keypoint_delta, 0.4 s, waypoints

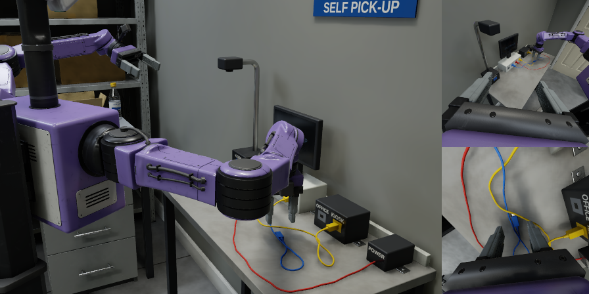R 153 504 994, -1 100 1, 99 0 14, 50. L -252 186 1471, 80 39 -45, -53 10 -84, 94. Camera 563, 0 30 95, 100 0 0

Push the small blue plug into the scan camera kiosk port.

R500512501538501497468500488 L501500500
